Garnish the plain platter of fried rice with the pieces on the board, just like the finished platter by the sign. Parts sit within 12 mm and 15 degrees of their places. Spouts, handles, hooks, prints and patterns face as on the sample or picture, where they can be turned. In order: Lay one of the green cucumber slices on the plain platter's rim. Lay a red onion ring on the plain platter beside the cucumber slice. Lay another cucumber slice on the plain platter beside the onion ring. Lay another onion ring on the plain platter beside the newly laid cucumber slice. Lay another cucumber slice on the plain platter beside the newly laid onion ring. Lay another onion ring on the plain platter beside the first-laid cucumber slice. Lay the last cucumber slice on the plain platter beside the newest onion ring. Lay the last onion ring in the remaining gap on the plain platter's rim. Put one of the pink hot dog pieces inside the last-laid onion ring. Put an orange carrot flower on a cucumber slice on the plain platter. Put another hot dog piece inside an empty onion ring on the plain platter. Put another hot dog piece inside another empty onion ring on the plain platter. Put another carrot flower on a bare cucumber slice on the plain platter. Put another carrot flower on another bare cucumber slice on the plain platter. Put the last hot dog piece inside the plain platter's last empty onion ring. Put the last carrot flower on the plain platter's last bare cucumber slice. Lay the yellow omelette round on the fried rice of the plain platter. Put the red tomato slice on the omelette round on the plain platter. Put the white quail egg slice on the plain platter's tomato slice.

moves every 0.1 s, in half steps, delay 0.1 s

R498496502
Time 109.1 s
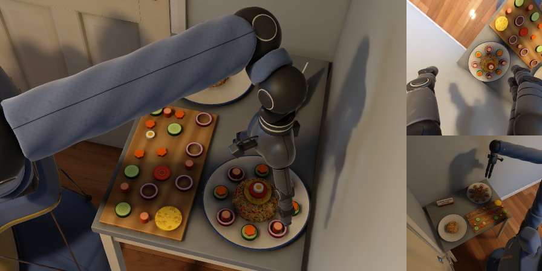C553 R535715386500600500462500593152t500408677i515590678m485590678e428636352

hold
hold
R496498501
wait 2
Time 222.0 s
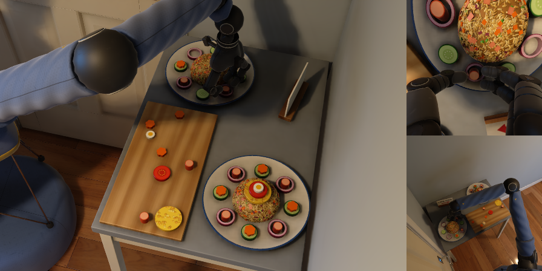C553 R523785509501600501570499571025t500475658i515523660m485523661e457668423

R466466417500476500500
R459474402498472500500
R458480397498470500500
R456484397498470500500
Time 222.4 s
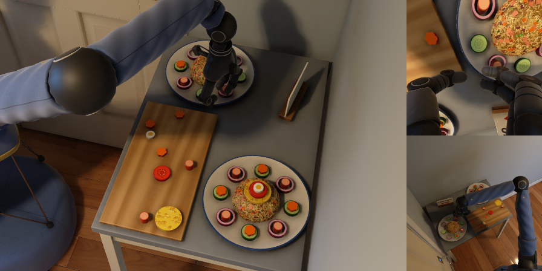C553 R517778493501600502558498582025t500475658i515523660m485523661e448667407

R456486395498470502500
R458488397498470502500
R460490400498470500500
R459492402496472499500
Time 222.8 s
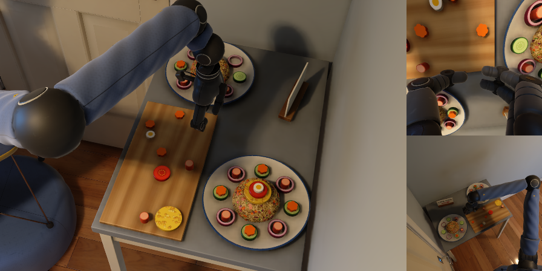C553 R508776471501600503538497593025t500475658i515523660m485523661e436672386

R460496406496474501500e447520440
R465498413496474501500e434488462
R467504422498476502500e425456486
R471506435498482500500e430444502
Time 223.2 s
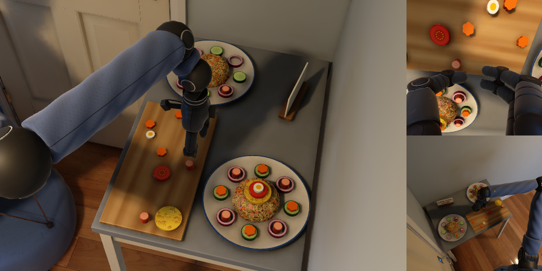C553 R500776448501600502515498599025t500475658i515523660m485523661e417672371

R481516461498490500500e461460510
R493520486e491482512
R500516498e504496509
Re504502501
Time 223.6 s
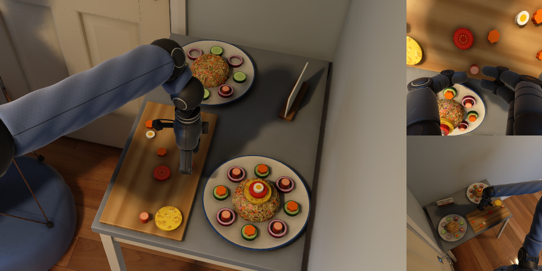C553 R497779441500600502509498600025t500475658i515523660m485523661e412666373

hold
hold
hold
hold
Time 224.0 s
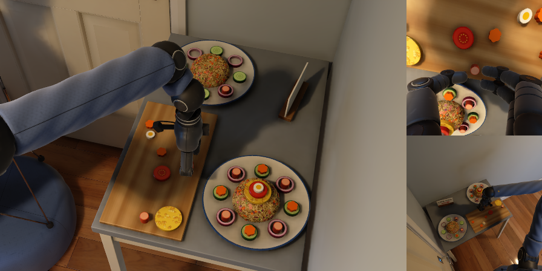C553 R497780441500600502509498600025t500475658i515523660m485523661e412666373

R498496502
R497496504
hold
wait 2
R496518501
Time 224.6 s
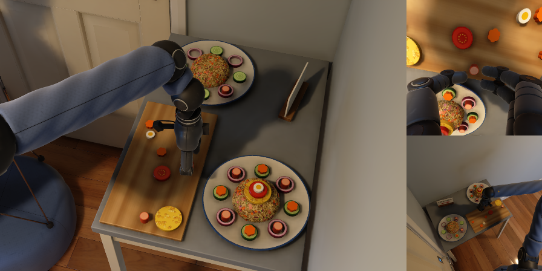C553 R497780442500600502509498600025t500475658i515523660m485523661e412665373

R496538501
R498538500
R498524500
R496508501
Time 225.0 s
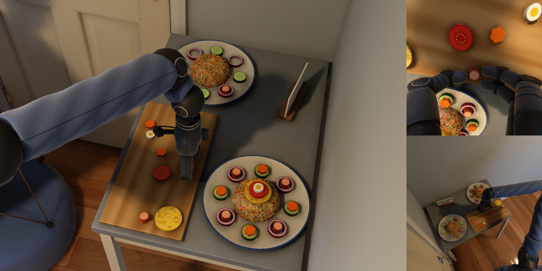C553 R497787442500600502509498600025t500475658i515523660m485523661e415669372

R496500501
hold
hold
R500498502t500505500i500495500m500494500
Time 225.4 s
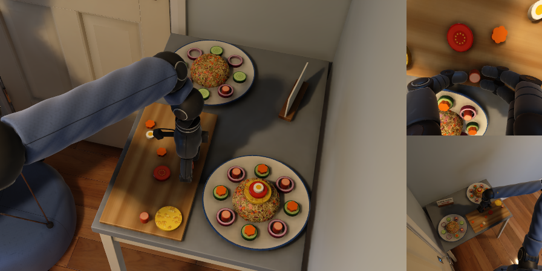C553 R497788442500600502509498600025t500475658i515523660m485523661e415670371

R499496504
Rt500504500i500495500m500494500
Rt500503500i500495500m500494499
Rt500503500i500495500m500494499
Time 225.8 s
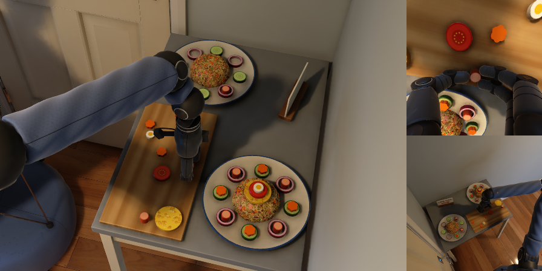C553 R497788442500600502509498600015t500480659i515518660m485517661e415670372

Rt500498500i500495500m500500499
Rt500500499i500500499m500499499
Rt500501499i500500499m500498499
Rt500503499
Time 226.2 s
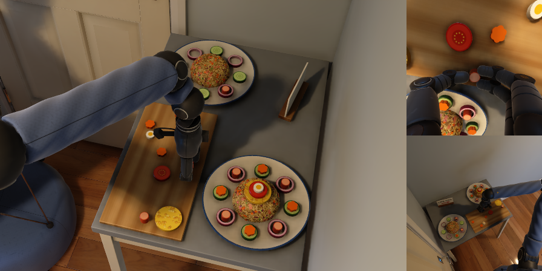C553 R497788442500600502509498600014t500479659i515516660m485516660e415670372

hold
Ri500499500
hold
R498488502
R497478504
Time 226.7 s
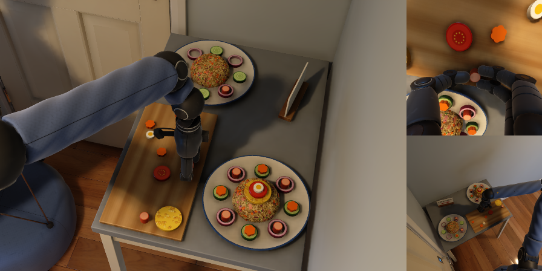C553 R497788442500600502509498600013t500480658i515516660m485515660e415669372

R504466519500496500500
R512460541500490500500
R523462568498484500500
R530468590500480500500
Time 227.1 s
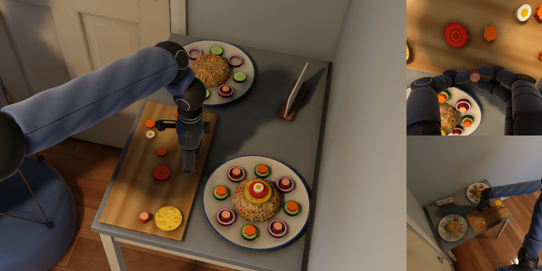C553 R498782446500600502506498600013t500480658i515516660m485515660e416666376

R534474601500478500500
R534478601500476500500e553472580
R534482601502476498500e553480578
R534486601502476498500e563506560
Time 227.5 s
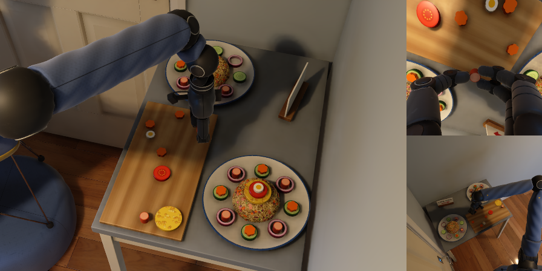C553 R506777466499600500490500599013t500480658i515516660m485515660e427658393

R534488601502478498500e568518557
R536490600502478498500e570524557
R536490601502476498500e566520565
R534492601502476500500e566524567
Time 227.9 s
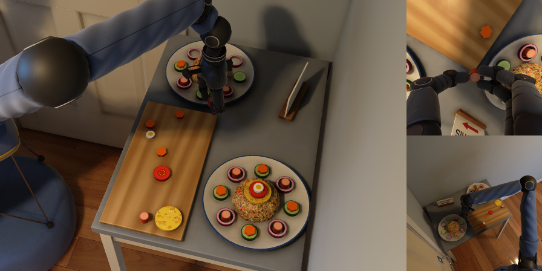C553 R514775488500600500473500596013t500480658i515516660m485515660e440659409

R532494603502476500500e560522574
R534498601502478498500e560528574
R536498601502478498500e552520582
R536500601500476498500e552522584
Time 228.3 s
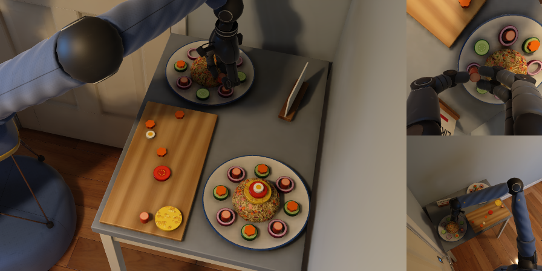C553 R522774511499600501456499590013t500480658i515516660m485515660e453663426

R534502601500476498500e550528586
R533510597502478498500e541524588
R528516583502482498500e535524577
R520520563502486498500e538538551
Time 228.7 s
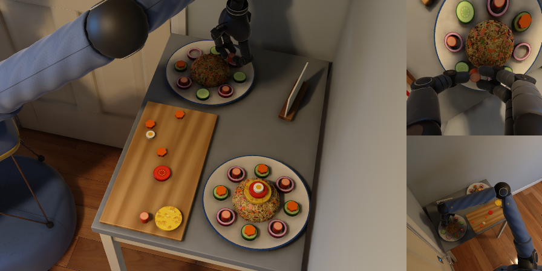C553 R530776532498600500441499581013t500480658i515516660m485515660e462666446

R510524533502492498500e532540521
R502524509e520528502
R496512499500500498500e511514496
R496500501500500498500
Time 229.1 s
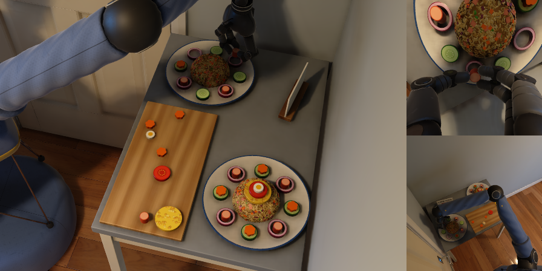C553 R533782541499600501436498577013t500480658i515516660m485515660e468672453

hold
hold
hold
hold
R496496497
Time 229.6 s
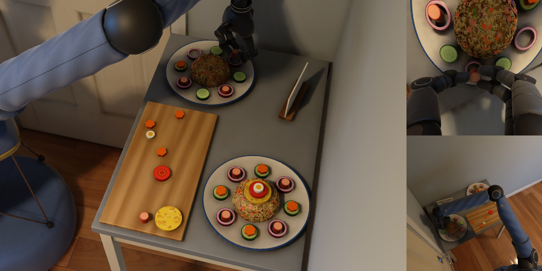C553 R533782541499600501436499577013t500480658i515516660m485515660e468672452

hold
hold
hold
R500510498
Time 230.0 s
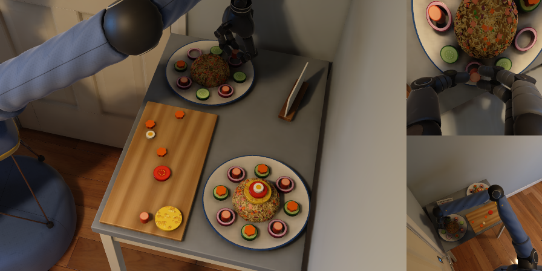C553 R533782541499600501436499577013t500480658i515516660m485515660e468672452

R500522498
R500526498
R498520500
R498510500
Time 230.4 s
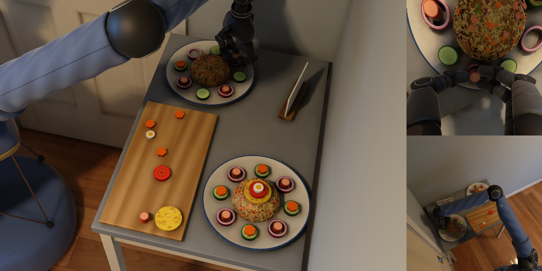C553 R533787540499600501436499577013t500480658i515516660m485515660e469674452

hold
hold
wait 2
R496498501t500501500i500499499
Rm500499500
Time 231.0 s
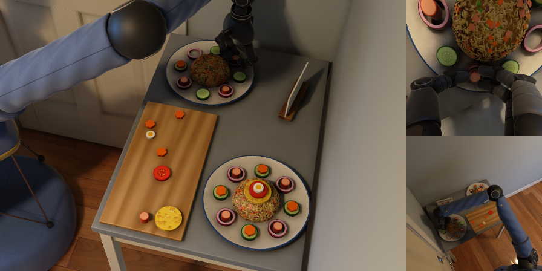C553 R533788540499600501436499577013t500480659i515516660m485515660e470675452

R498498500t500499500i500501500m500501500
R498498500t500498500i500503500m500502500
Rt500496500i500504500m500504500
R498494502t500495500i500505500m500505500
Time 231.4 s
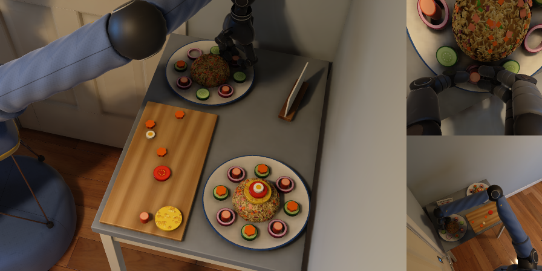C553 R533788540499600501436499577016t500478659i515518660m485517661e470675451

R498484502i500507500m500508500
R496470499i500505500
R493452494
R486442487500498500500
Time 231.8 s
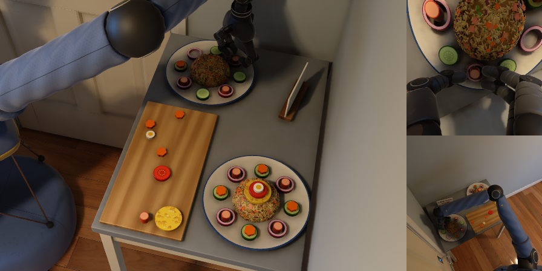C553 R533784540499600501436499577028t500474659i515524660m485524661e469674451

R463448460502492500500
R441464431502486502500e475492413
R430478412502484502500
R429488412501484504500
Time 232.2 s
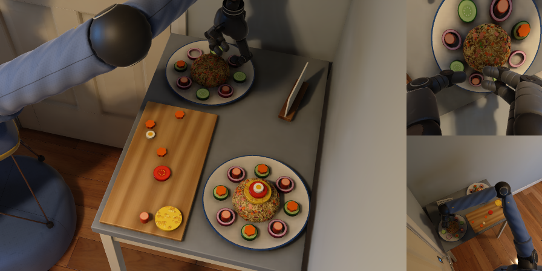C553 R525775529499600503431497572029t500474659i515525660m485525661e463669440

R429492412501484504500
R428496414501484504500
R427500411501484504500e471528396
R427502411501484506500e471536396
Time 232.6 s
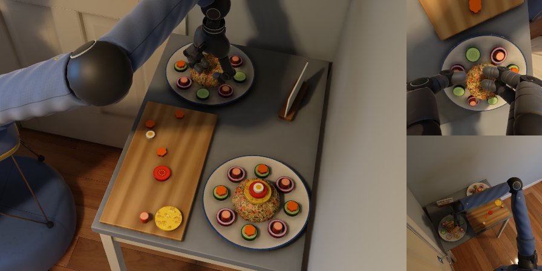C553 R510774510496600504423494563029t500474659i515525660m485525661e455670417

R429504412501484506500e470540400
R430508414501484506500e466538407
R437514428501486504500e460520428
R450520445499488504500e456492456
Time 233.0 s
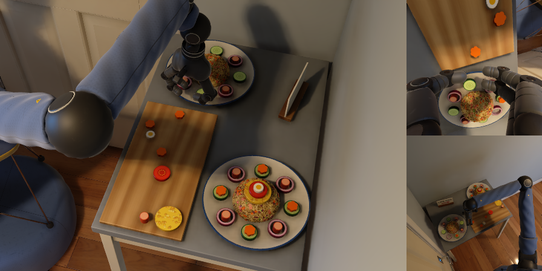C553 R495776492493600506416491553029t500474659i515525660m485525661e448678394

R472522470e471482484
R490520490e489488502
R498514498e501498504
Re504502501
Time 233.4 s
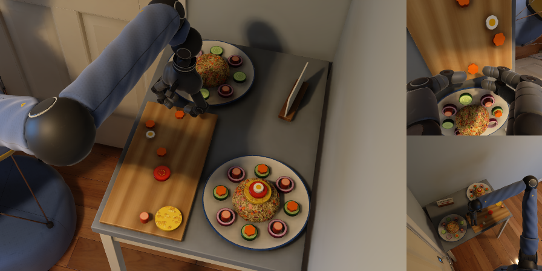C553 R490781486491599505414490550029t500474659i515525660m485525661e441676388

hold
hold
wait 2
R498498502
R497498504
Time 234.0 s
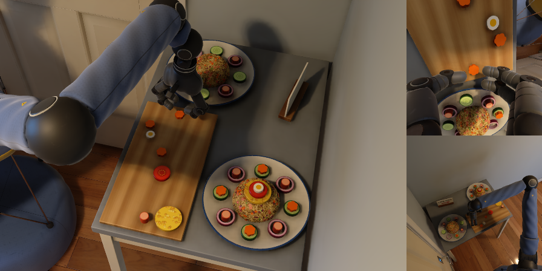C553 R490781486491599505414490550029t500474659i515525660m485525661e441676388

hold
hold
hold
R498520502e501498506
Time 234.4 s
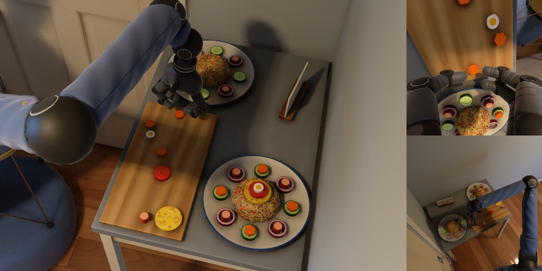C553 R490782486491599505414490550029t500474659i515525660m485525661e441675388

R500540502e501490513
R500538502e505498507
R498524502
R496512499
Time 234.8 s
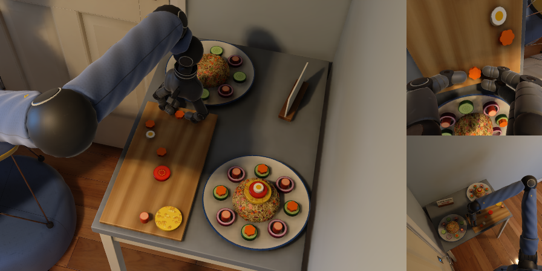C553 R490789486491599505414490550029t500474659i515525660m485525661e442674391

hold
hold
R496500501t500505501i500496500m500495500
Rt500506501i500495500
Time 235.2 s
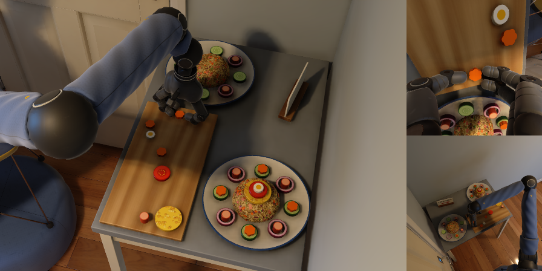C553 R490790486491600505414490550028t500475658i515525660m485525661e442674391

Ri500495500m500494500
Ri500495500m500494499
Rt500497501i500500499m500494500
Ri500501500m500495500
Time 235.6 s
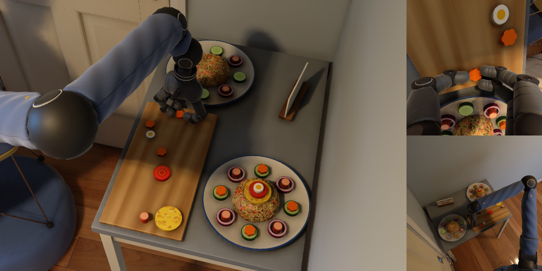C553 R490790486491600505414490550017t500480658i515520661m485518660e442674391

R496500501t500497500m500495500
Rm500495500
Rt500500501i500499499m500499499
Rt500502500i500498499
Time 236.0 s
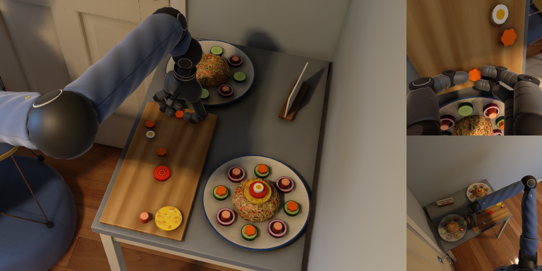C553 R490790487491599505414490550016t500478657i515521660m485513661e442674391

Rm500500499
R496496499
R496488501
R497480504
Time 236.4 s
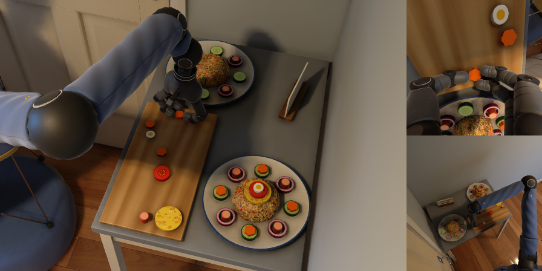C553 R490789486491599505414490550015t500479658i515520660m485513660e442674390

R507472514500496500500i500498500m500499500
R519470526500490500500t500501500
R534472544500486500500
R544474556500484500500t500502500
